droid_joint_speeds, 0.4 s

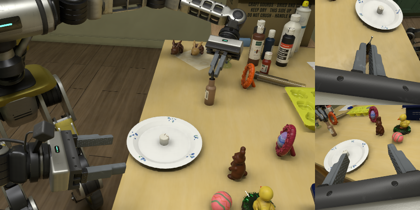R joints 77 29 -91 89 -37 18 -68, 515 84 142, 21 94 -26, 98 -22 0, 75. L joints 67 89 -83 58 154 -89 74, 370 528 114, 34 -76 -55, -91 -41 0, 8. Torso joints 309. Camera 879 -76 541, -65 48 -59, 60 80 0

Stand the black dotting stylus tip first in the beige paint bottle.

[0.00, 0.00, 0.00, 0.00, 0.00, 0.00, 0.00, 0.32, 0.00, 0.00, 0.00, -0.01, 0.00, 0.00, -0.01, 0.68, 0.000]
